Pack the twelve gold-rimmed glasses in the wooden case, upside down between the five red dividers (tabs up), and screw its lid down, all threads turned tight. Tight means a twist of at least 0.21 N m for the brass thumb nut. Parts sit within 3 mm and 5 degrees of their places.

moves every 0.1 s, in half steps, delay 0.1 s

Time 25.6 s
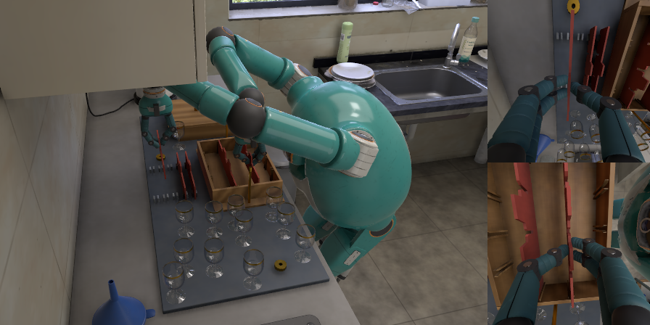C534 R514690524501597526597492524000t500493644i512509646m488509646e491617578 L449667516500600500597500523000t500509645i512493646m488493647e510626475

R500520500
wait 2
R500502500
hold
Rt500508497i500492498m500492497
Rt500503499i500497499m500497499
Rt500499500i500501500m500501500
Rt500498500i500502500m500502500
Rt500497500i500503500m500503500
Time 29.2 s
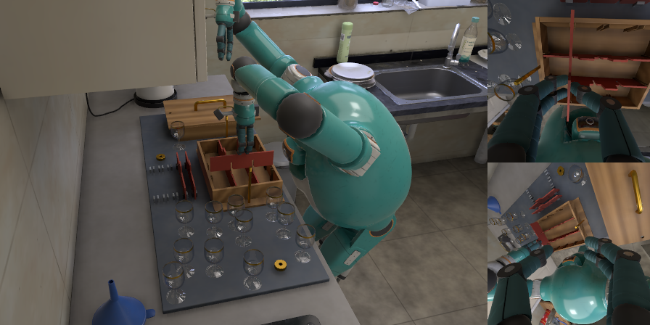C534 R491626581498592461512539591048t500467645i512532647m488532647e505624655 L510672514500600495478505597000t500509645i512493646m488493647e537608446

R477466554486466506500 L498502499
R486478533491478503500
R493490515496490501500
hold
R500500500
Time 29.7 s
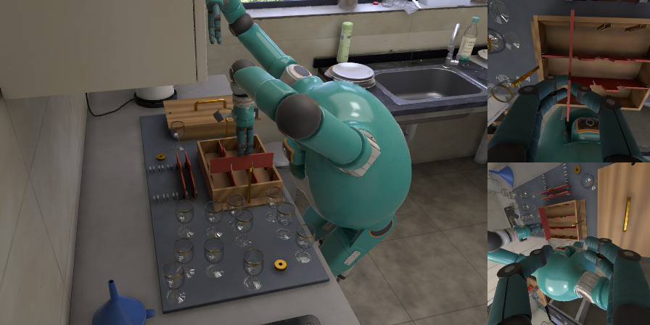C534 R486617593508586450487550586048t500467645i512532647m488532647e507627659 L509673514501600496478504597000t500509645i512493646m488493647e536609446

hold
hold
L500504500
L502508501499500498500
L502510501
L500512500
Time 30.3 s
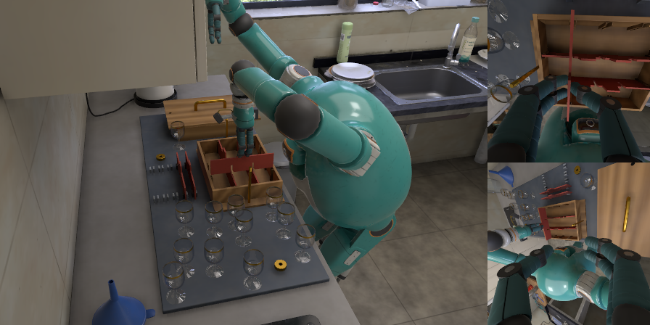C534 R486617593507587451487550586048t500467645i512532647m488532647e507627659 L510674514502600495478505597000t500509645i512493646m488493647e536609446

L500512500
L500514500
L500524500
L500538500
L500544500
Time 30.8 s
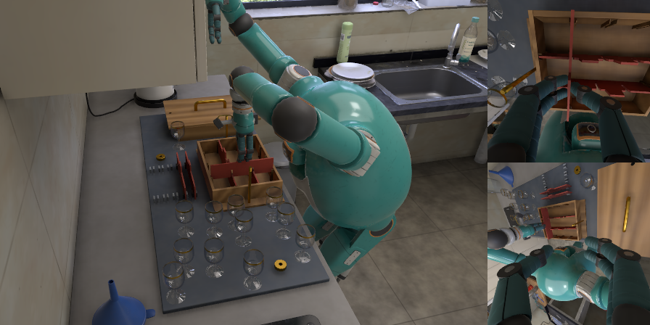C534 R487617593507587451487550586048t500467645i512532647m488532647e507627659 L510679514502600495478505597000t500509645i512493646m488493647e534611446

L500542500
L500532500e493506502
L500520500
hold
L500502500
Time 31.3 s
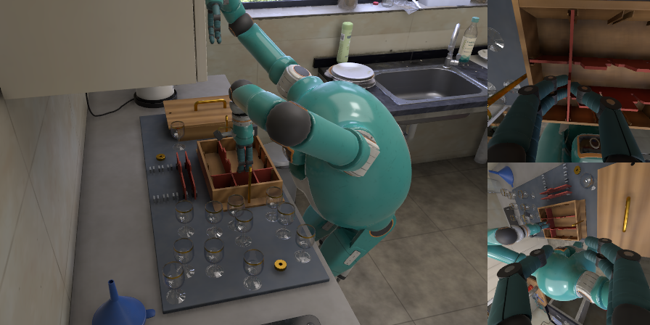C534 R486617593507587451487550586048t500467645i512532647m488532647e507627659 L510687514502600495478505597000t500509645i512493646m488493647e531613447

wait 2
Lt500494498i500505498m500505498
Lt500501500i500501500m500501500
Lt500502500i500498500m500498500
Lt500503500i500497500m500497500
Lt500503500i500496500m500496500
hold
Lt500501500m500497500
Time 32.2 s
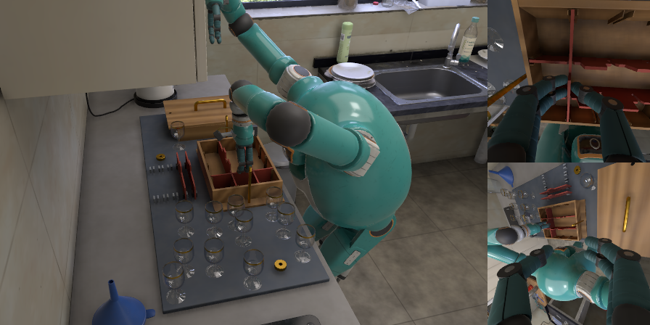C534 R486617593507587451487550586048t500467645i512532647m488532647e507627659 L510688514502600495478505597006t500513645i512489647m488490647e531614446

Li500498500
L500488500
L500466500t500501500m500499500
L489452501501488502500
L470452503501468502500
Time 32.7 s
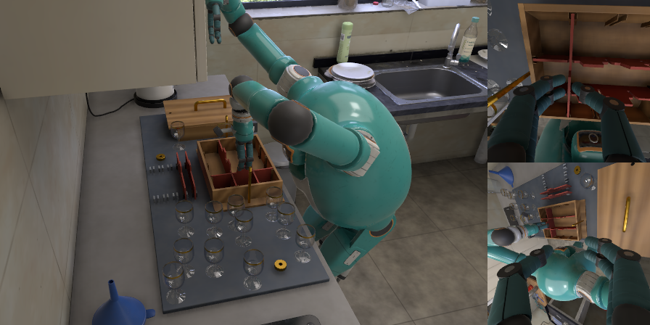C534 R486617593507587451487550586048t500467645i512532647m488532647e507627659 L509683514502600496477505597009t500514645i512487647m488487647e532613446

L444466506501446502500e498484520
L422486510503426503500e487488529
L409498510503414503500e479494535
L407500509503410503500e475496541
L407500509503408505500e473498546
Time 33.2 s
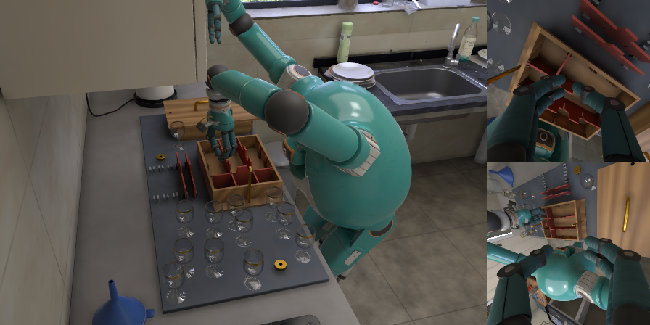C534 R486618593507587451487550586048t500467645i512532647m488532647e507627659 L491677516502600499425502566010t500514645i512487647m488487647e531609452

L407500511501408504500e472500552
L409500510499412502500e468504557
L414498509499416502500e470506558
L431506508499432502500
L456516506499458502500
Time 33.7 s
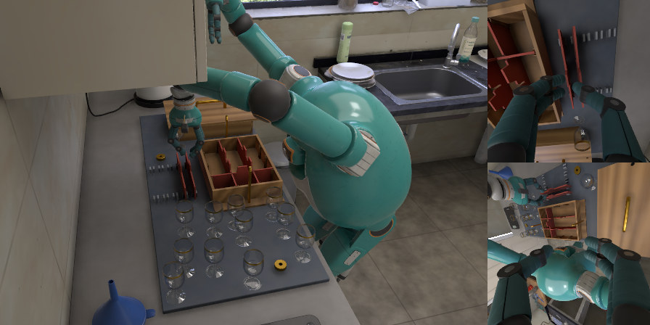C534 R486617593507587451487550586048t500467645i512532647m488532647e507627659 L467677519501600500400501491010t500514645i512487647m488487647e522610466

L479516502499478502500
hold
L498502499
L500500500
hold
L500508500
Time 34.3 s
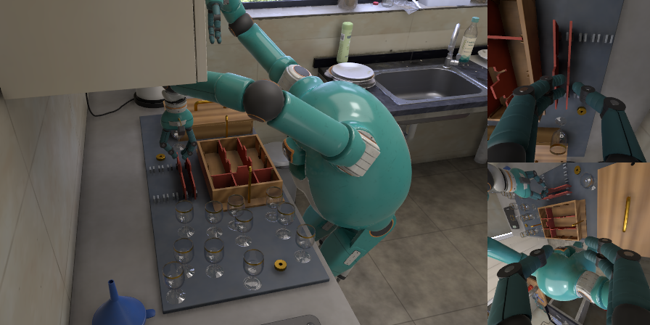C534 R487617593507587451487550586048t500467645i512532647m488532647e507627659 L463680519500600500403500476010t500514645i512487647m488487647e519612471

L501522502500502500500
L501532504
L499532504500502500500
L499528502
L500526500
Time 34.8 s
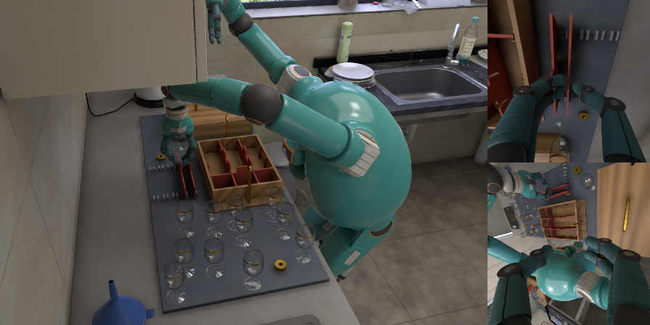C534 R486617593507587451487550586048t500467645i512532647m488532647e507627659 L463687520500600500403500478010t500514645i512487647m488487647e518615470

L500520500t500495500i500505500m500505500
hold
Li500505500m500505500
Lt500495500i500505500m500505500
L500492500t500499500i500501500m500501500
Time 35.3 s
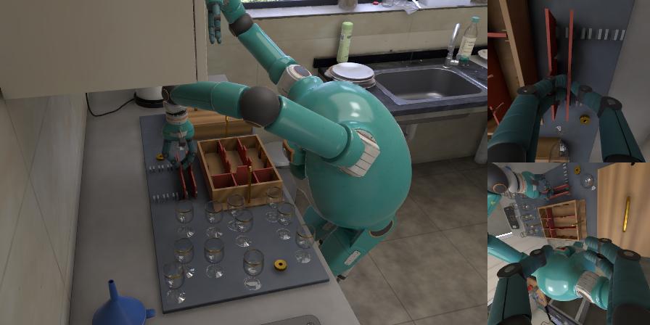C534 R487617593507587451487550586048t500467645i512532647m488532647e507627659 L463689520500600500403500478002t500510646i512491647m488491647e517616470

L500472500t500495498i500504498m500504498
L500444500t500490495i500508496m500508496
L500420500t500487493i500510495m500510495
L509414505500508500500
L521426513500524500500t500488494i500510496m500510496
